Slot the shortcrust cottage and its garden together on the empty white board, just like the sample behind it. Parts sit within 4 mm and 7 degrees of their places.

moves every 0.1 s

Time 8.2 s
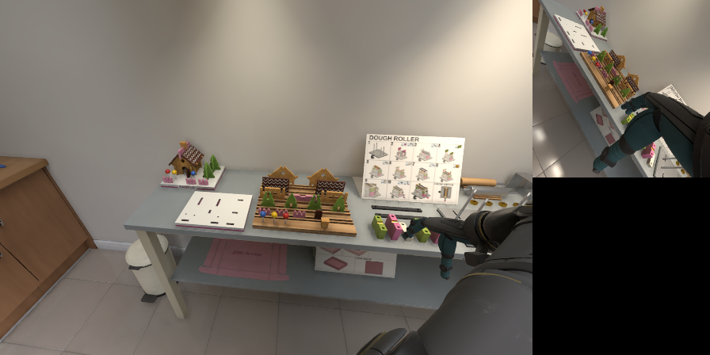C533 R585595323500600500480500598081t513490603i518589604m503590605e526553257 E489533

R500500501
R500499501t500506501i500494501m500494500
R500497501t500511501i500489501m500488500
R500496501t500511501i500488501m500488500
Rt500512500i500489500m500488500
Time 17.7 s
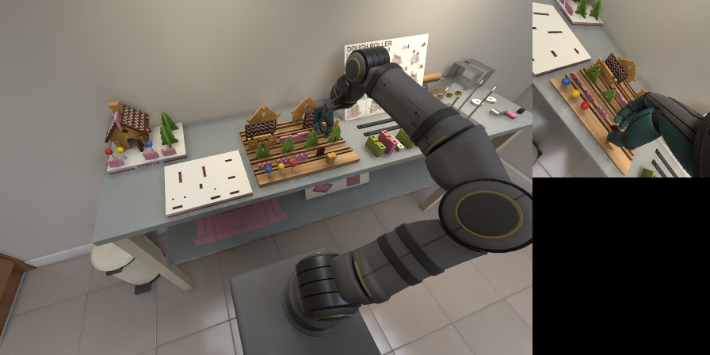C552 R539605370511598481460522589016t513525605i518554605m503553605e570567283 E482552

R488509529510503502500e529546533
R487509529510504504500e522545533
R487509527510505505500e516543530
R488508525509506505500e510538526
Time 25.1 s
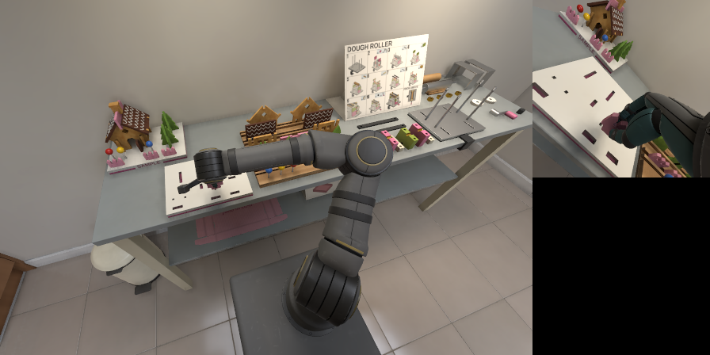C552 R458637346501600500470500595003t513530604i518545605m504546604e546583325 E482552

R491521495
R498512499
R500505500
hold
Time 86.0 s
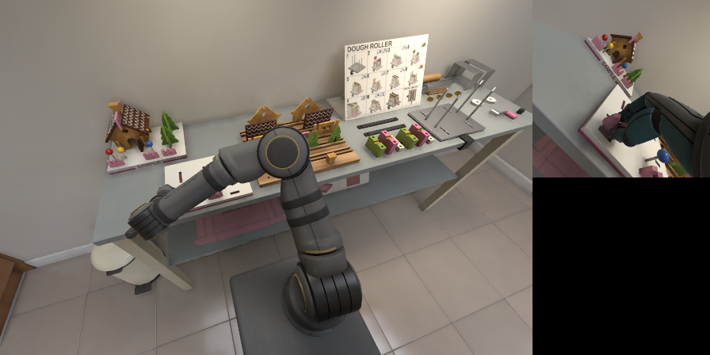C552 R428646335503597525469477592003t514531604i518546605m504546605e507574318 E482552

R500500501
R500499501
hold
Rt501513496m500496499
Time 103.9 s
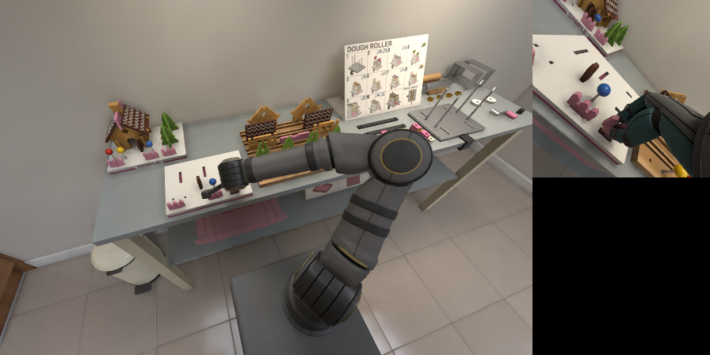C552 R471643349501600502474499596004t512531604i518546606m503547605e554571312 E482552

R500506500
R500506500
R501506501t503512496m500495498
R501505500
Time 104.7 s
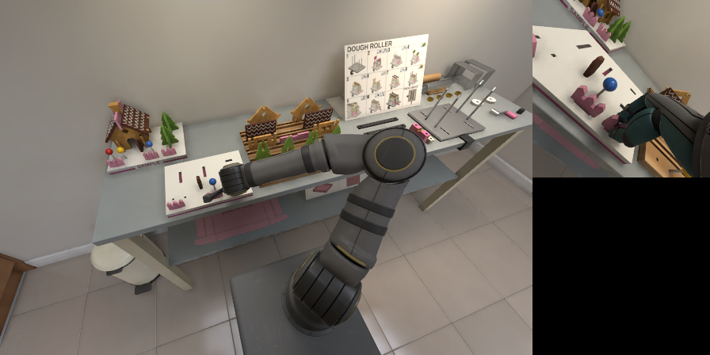C552 R471647349501600502474499597003t513530604i518546606m503547605e552571313 E482552

R500502500
hold
hold
Rt501506498i499495498m500498499
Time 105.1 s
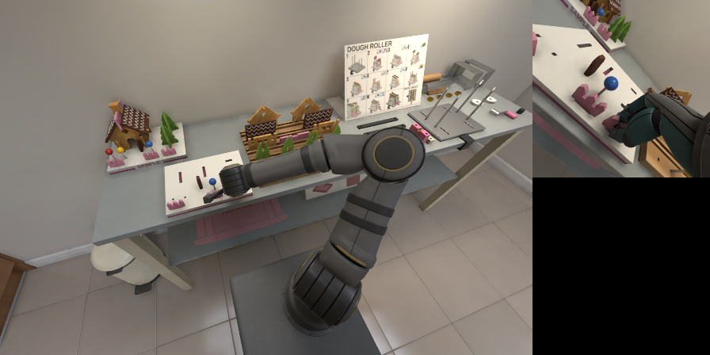C552 R471648349501600502474499596003t513530604i518546606m503547605e552571313 E482552

Rt501500500i500499500m500499500
Rt500499500i500501500m500501500
Rt500499500i500502500m500502500
Rt500498500i500502500m500503500
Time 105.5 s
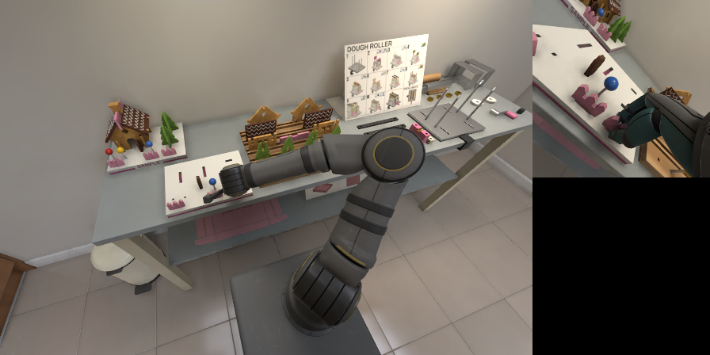C552 R471648349501600502474499596007t513529604i518548606m503548605e552571313 E482552

Rt500497500i500503500m500503500
Rt500495500i500506500m500505500
Rt500497500
Rt500499500
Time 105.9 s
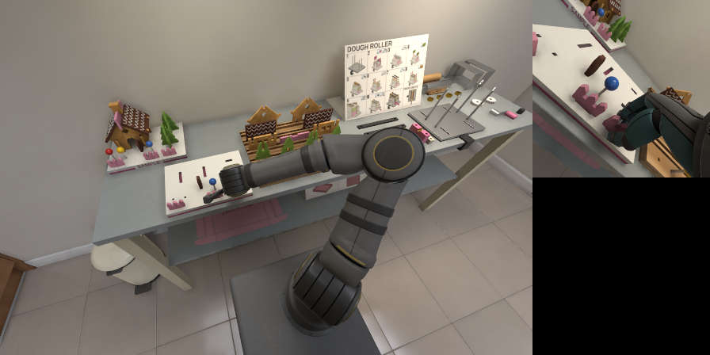C552 R471648349501600502474499596016t513525604i518553606m503553605e552571313 E482552

hold
R501496501
R501490501
R502480501
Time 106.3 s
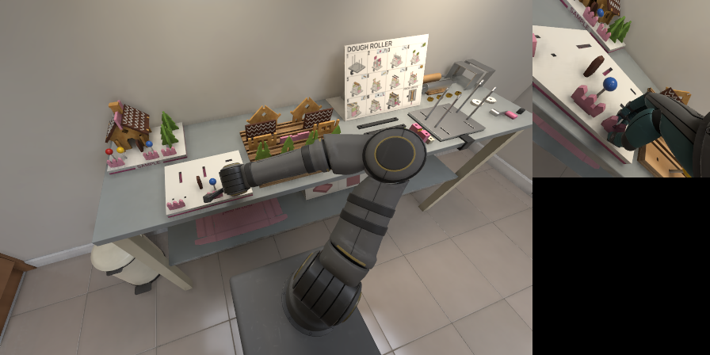C552 R472647349501600501474499597017t513525604i518554606m503554605e553571312 E482552

R503471502e511499492
R513469506e520503489
R528474514500499500500e532510484
R543482521e541516479
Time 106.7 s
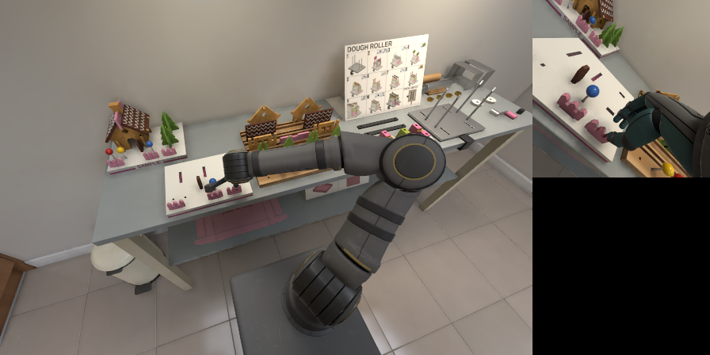C552 R476637351501600502473499596017t513525604i518554606m503554605e560572308 E482552

R553488525499498501500
R557491527t500494500i499505499m500506500
R559492528499498500500t500492500i499507499m500508500
R556494527
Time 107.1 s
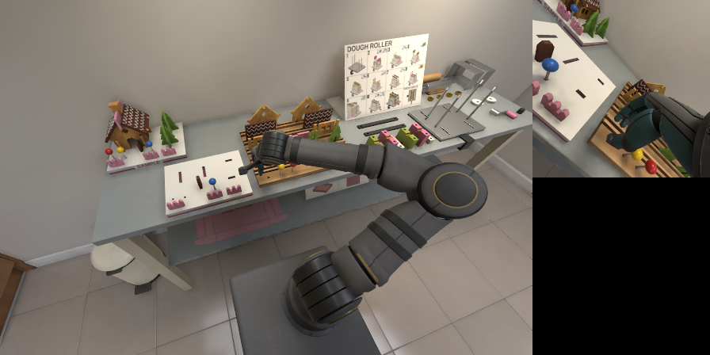C552 R496633360500600501471499596025t513521604i518558605m503558605e575580299 E482552

R551496524499499500500
R539501519500499500500e517518487
R524506512
R511509506
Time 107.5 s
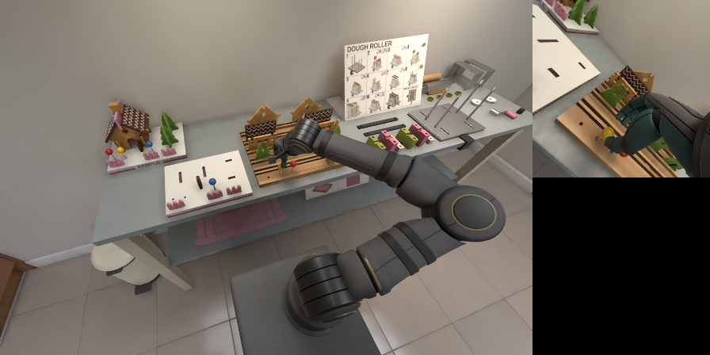C552 R511633367500600500470500595032t512517604i517561605m503562605e582586293 E482552

hold
hold
hold
hold
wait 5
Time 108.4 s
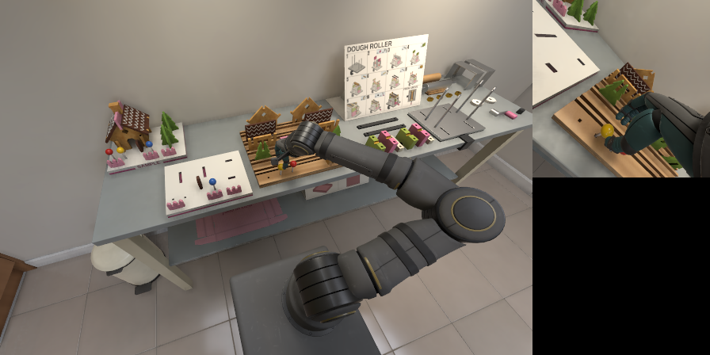C552 R512634368500600500470500595032t512517604i517561605m503562605e582587293 E482552

R499506500
R499512500t500503500i500499500m501497500
R498516500t500505500i500496500m501495500
R499516500m500495500
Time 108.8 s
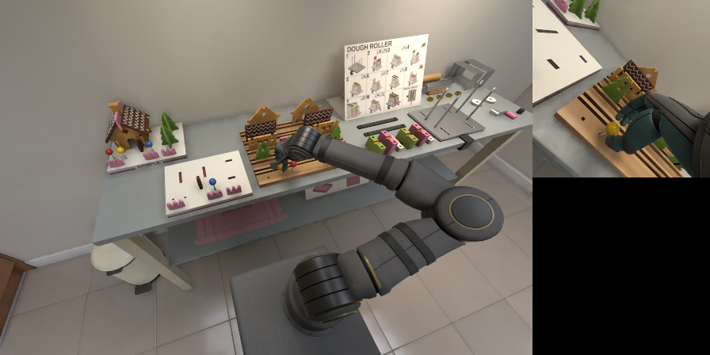C552 R511639367500600500470500595026t513520604i517559605m504558605e582587293 E482552

Rt500504500i500496500m500495500
R500505501t500503500i500496500m500495500
Rt500503500m500495500
Rt500499500i500496500m500495500
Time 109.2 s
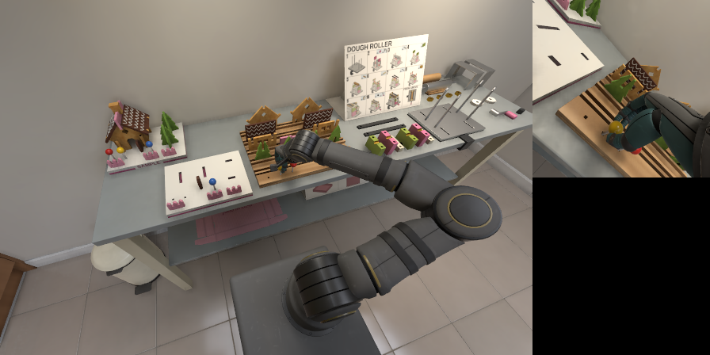C552 R511640368500600500470500595019t513522604i517555605m503553606e582588293 E482552

Rt500503500i500499500m500499500
Rt501509498i500497499m500499499
Rt501516496i500494498m500498498
Ri500493498m500496498
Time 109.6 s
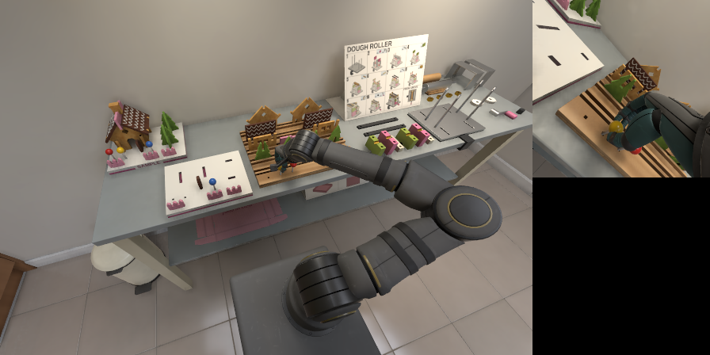C552 R511640368500600500470500595018t513524604i517555605m503554605e582588293 E482552

Rt501514496i500491498m500494498
Rt501509498i500494499m500495499
hold
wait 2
R500494500
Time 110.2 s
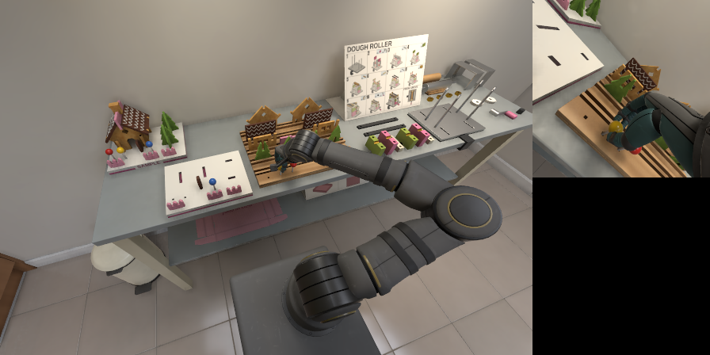C552 R511640368500600500470500595017t513524604i518554605m503553606e582588293 E482552

R499487500
R494475499
R486467497
R472465492e487486511
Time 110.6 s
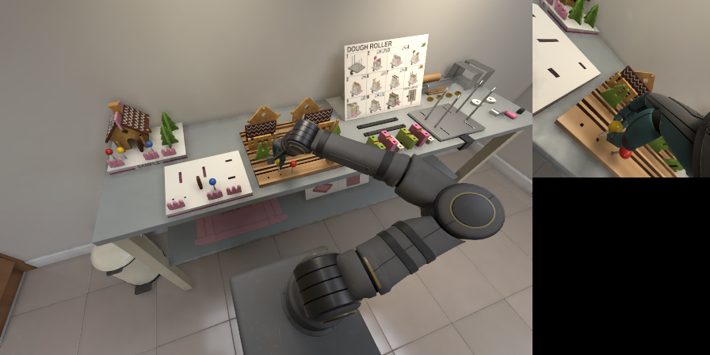C552 R508631367500600501470500595017t513524604i518554605m503553606e581585293 E482552

R458470489
R448478486
R443484484t500511497i499494498m501495498
R442490483t500512497i499493498
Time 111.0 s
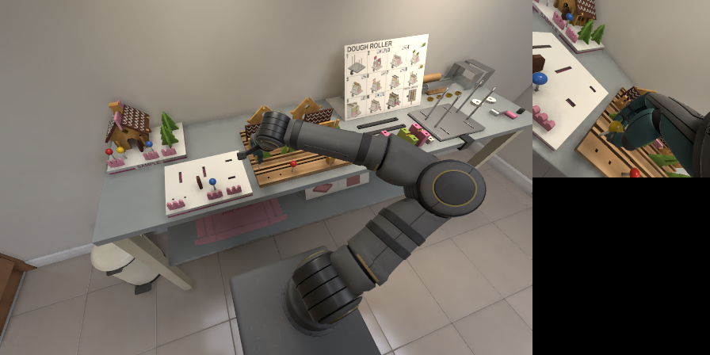C552 R490623361500600500470500595017t513524604i518554605m503553606e572577300 E482552

R442492483t500514496i499492497m501494497e460479523
R442494484
R442494484
R441494483
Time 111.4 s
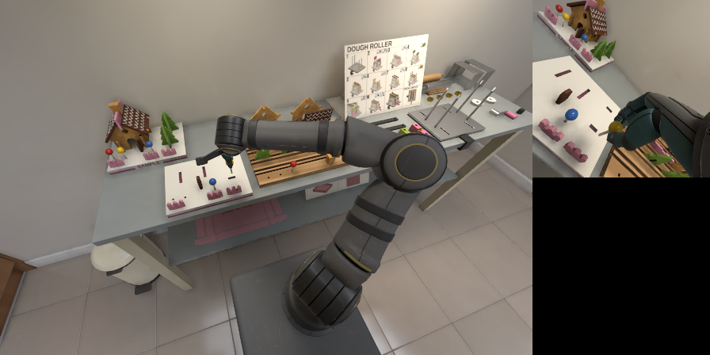C552 R468621355501600500470500595017t513524604i517554605m504553605e556569308 E482552

R442495483e450487513
R442497483
R442501484
R442506484e447499509
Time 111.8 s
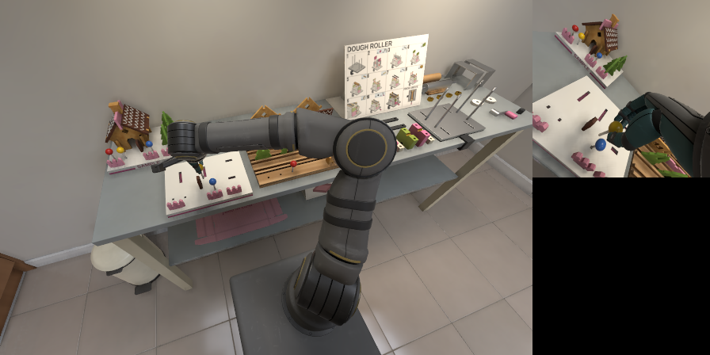C552 R447620349501600500470500595017t513524604i517554605m504553605e537565312 E482552

R445513484e449506511
R455523486
R467531490
R482529495
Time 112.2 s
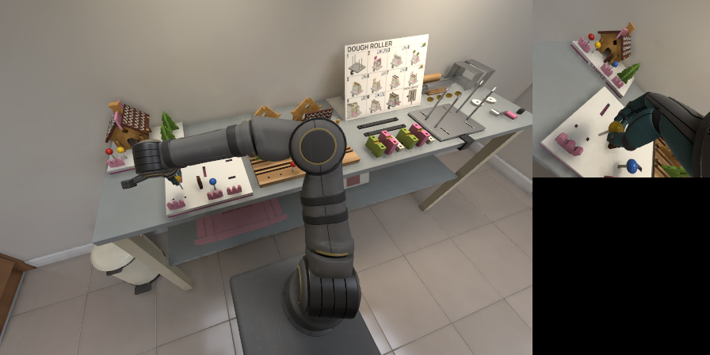C552 R432629345501600500470500595017t513524604i517554605m504553605e520568316 E482552

R492522498
R499512499
hold
R501501500
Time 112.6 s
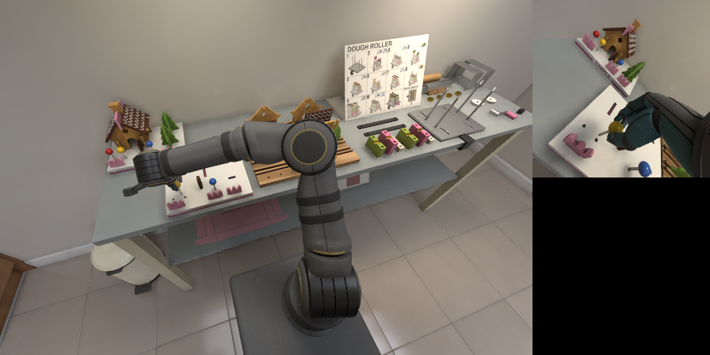C552 R430634344500600500470500595017t513524604i517554605m504553605e517569317 E482552

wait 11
R502499500t501515495
hold
hold
hold
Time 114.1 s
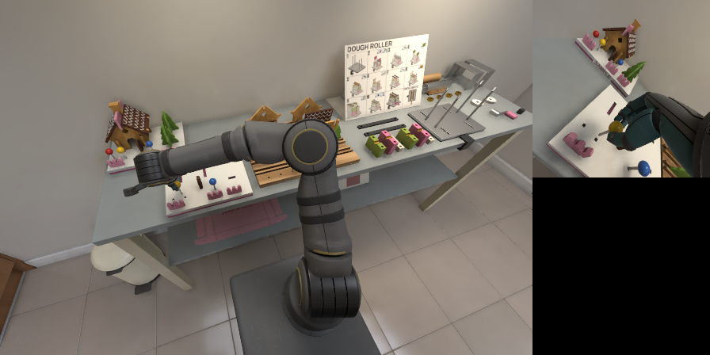C552 R431633344500600500470500595016t513525604i517554605m504553605e518569317 E482552

R500500501499500500500
R501501501
R503503500498500500500
R504504500
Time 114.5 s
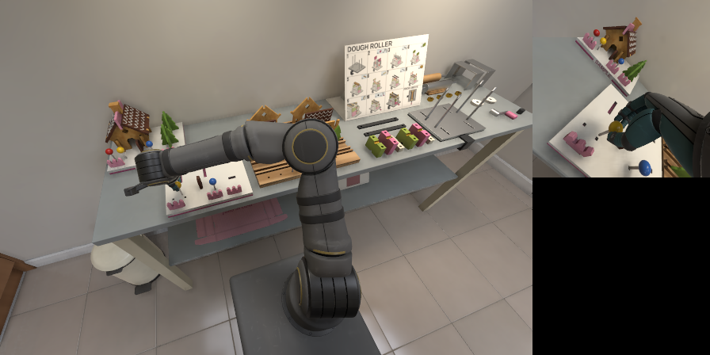C552 R431634344500600499470501595016t513525604i517554605m504553605e518569317 E482552

R504504500498500499500
R503504501
R502505501499500499500
R502505500
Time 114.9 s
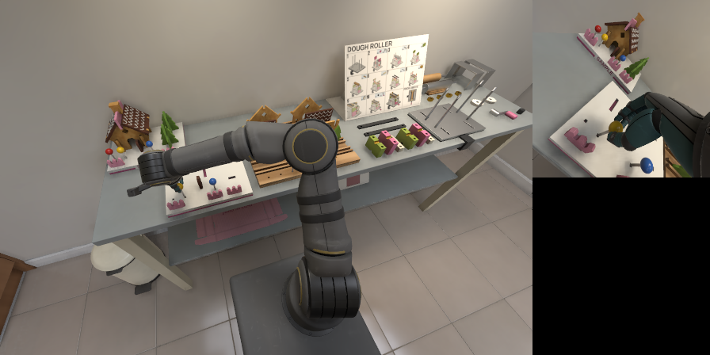C552 R432636344501600497470503595016t513525604i517554605m504553605e518570318 E482552

R501504500
R501504500
R500504500
R501505500
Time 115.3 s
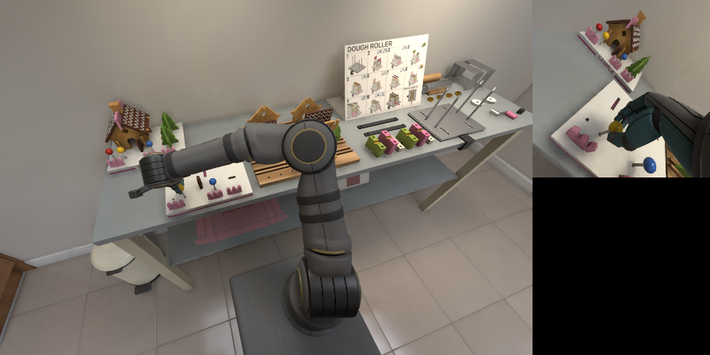C552 R432638344501600497470503595016t513525604i517554605m504553605e518570318 E482552

R501505500
R501506501e500504504
R500505501
R500504500
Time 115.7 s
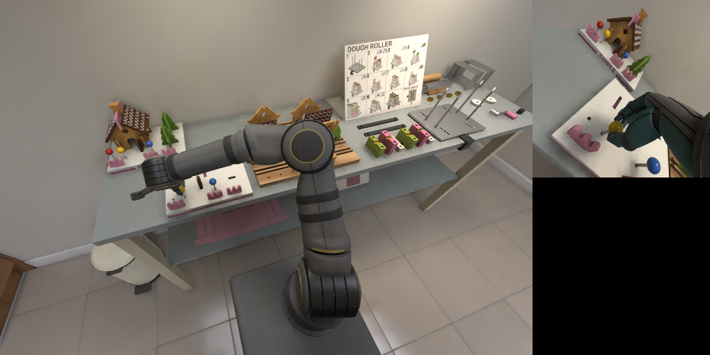C552 R432640344501600497470503595016t513525604i517554605m504553605e518571319 E482552

hold
R501500500
hold
hold
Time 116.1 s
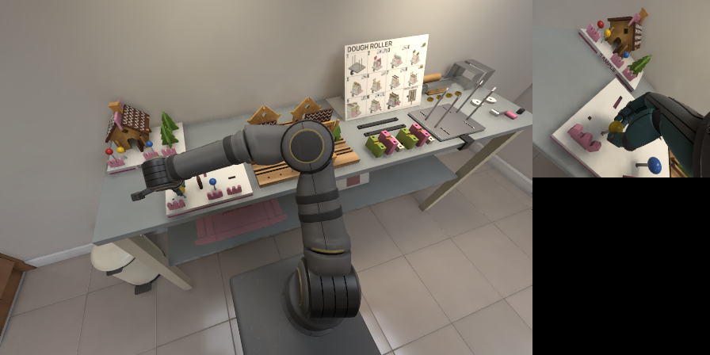C552 R432640344501600497470503595016t513525604i517554605m504553605e517571319 E482552

Rt501507498i500496499m500497499
Rt500499500i500499500m500499500
Ri500501500m500501500
Rt500499500i500502500m500502500
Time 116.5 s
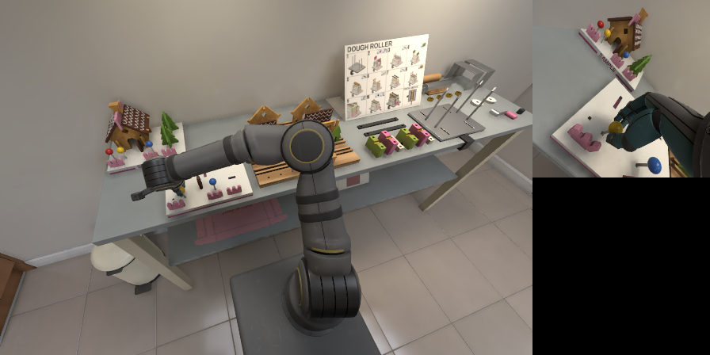C552 R432640344501600497470503595020t513523604i517555605m504554606e517571319 E482552

Rt500499500i500503500m500503500
Rt500498500i500503500m500503500
Rt500494500i500506500m500506500
Rt500495500i500504500
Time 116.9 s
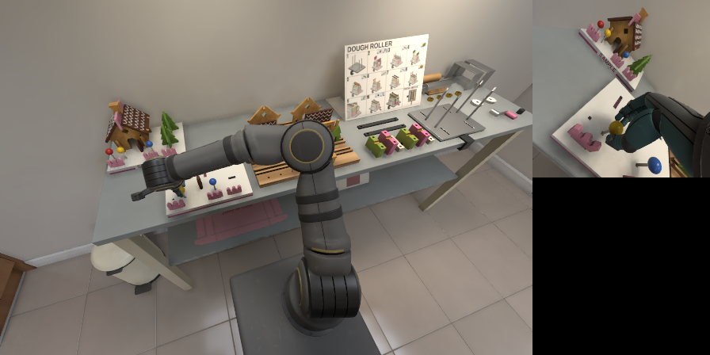C552 R432640344502600497470503595028t513519604i518560605m504559605e517571319 E482552

hold
hold
R501496500
R501491500
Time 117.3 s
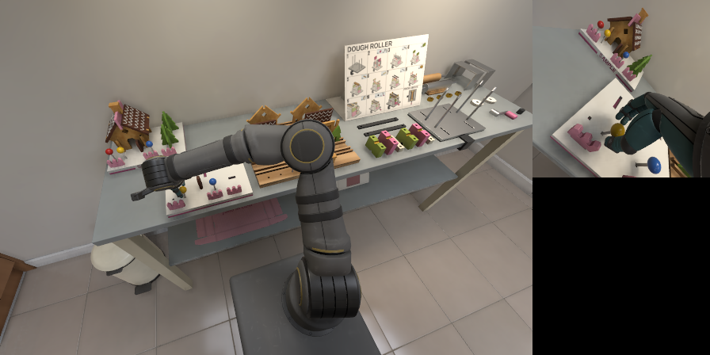C552 R432640344501600497470503595032t513517604i518561605m504561606e518571319 E482552

R501486500
R501484501
R500486501
hold
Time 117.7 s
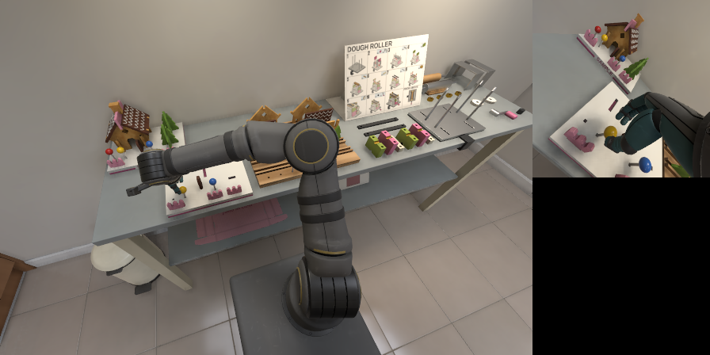C552 R432635344501600497470503595032t513517604i518561605m504561606e518570318 E482552

hold
R501499500
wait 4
R502501501500500503500
R504502501500500505500
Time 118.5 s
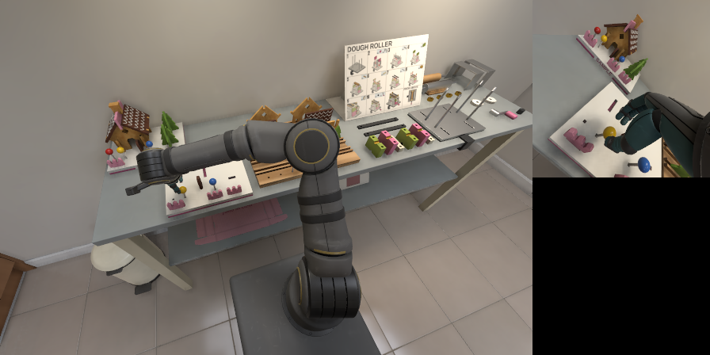C552 R432634344501600497470503595032t513517604i518561605m504561606e519569317 E482552

R505505501501500508500
R505508500501500509500
R504513500501500507500e510502502
R502515500
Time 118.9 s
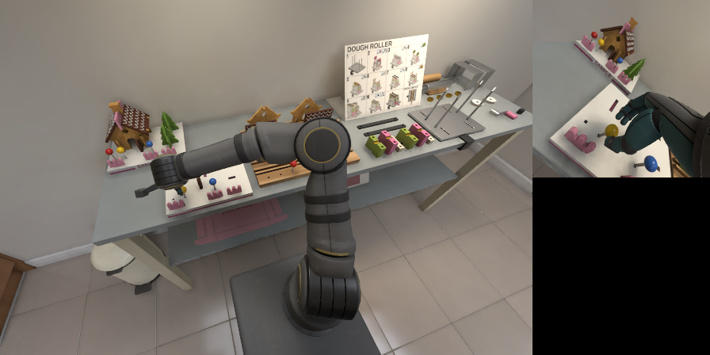C552 R433637344491600499470499595032t513517604i518561605m504561606e523569317 E482552

R501512500
hold
hold
Rt500504500i500498500m500497500
